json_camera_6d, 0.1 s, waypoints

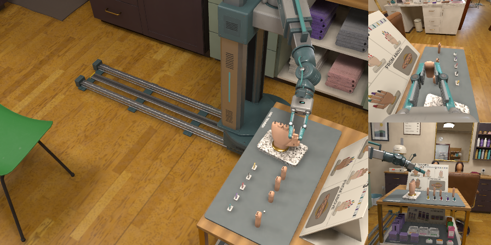R 381 42 1504, -26 93 -26, -94 -19 28, 20. Base. Camera 2165, -7 -66 -75
{"arm": {"position": [0.381, 0.042, 1.504], "rotation": [-0.213, -0.320, -0.923, -0.942, -0.185, 0.281], "gripper": 0.020}, "base": [0.000, 0.000, 0.000]}

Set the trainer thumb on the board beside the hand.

{"arm": {"position": [0.404, 0.030, 1.521], "rotation": [-0.132, -0.371, -0.919, -0.983, -0.067, 0.168], "gripper": 0.000}, "base": [0.000, 0.000, 0.001]}
